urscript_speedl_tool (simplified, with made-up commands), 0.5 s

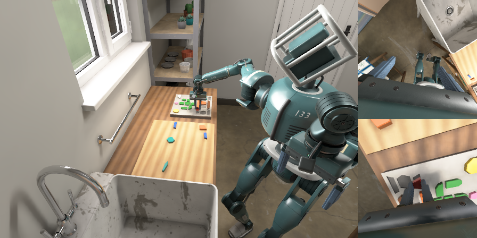R 111 820 1283, 0 100 1, -99 0 16, 20. L 285 436 330, 0 100 0, -51 0 86, 110. Base. Camera 887, -2 58 81, 100 3 0

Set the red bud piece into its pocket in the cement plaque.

right: speedl(in_tool([0.001, -0.002, 0.011, 0.00, 0.00, -0.02]), a=5)
right: rq_move(255)
left: speedl(in_tool([0.000, 0.000, 0.000, 0.00, 0.00, 0.00]), a=5)
left: rq_move(0)
set_base([0.000, 0.000, 0.000])
